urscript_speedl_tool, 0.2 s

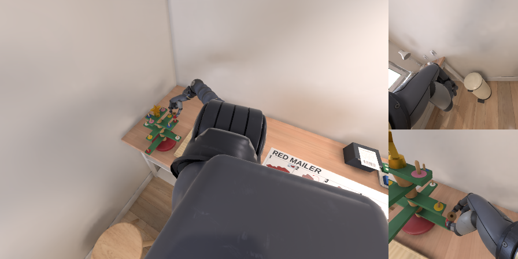R -119 659 631, -19 91 -38, -90 0 44, 10, tips 15 30 124, 15 65 125, 7 45 62, -10 42 56, -22 42 51. L -405 667 -369, -25 97 -4, 96 26 10, 0, tips 21 -44 80, 18 -48 125, 6 -43 74, -10 -40 66, -22 -39 60. Base. Head -71 52. Camera 786, 0 79 61, 100 0 0

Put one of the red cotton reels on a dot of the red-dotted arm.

speedl(in_tool([-0.008, -0.001, 0.022, 0.00, 0.00, 0.00]), a=5) # right
rq_move(255) # right
set_thumb([0.000, 0.000, 0.000]) # right
set_index([0.000, 0.000, 0.000]) # right
set_middle([0.000, 0.000, 0.000]) # right
set_ring([0.000, 0.000, 0.000]) # right
set_little([0.000, 0.000, 0.000]) # right
speedl(in_tool([0.000, 0.000, 0.000, 0.00, 0.00, 0.00]), a=5) # left
rq_move(255) # left
set_thumb([0.000, 0.000, 0.000]) # left
set_index([0.000, 0.000, 0.000]) # left
set_middle([0.000, 0.000, 0.000]) # left
set_ring([0.000, 0.000, 0.000]) # left
set_little([0.000, 0.000, 0.000]) # left
set_base([0.000, 0.000, 0.00])
set_head([0.00, 0.00])
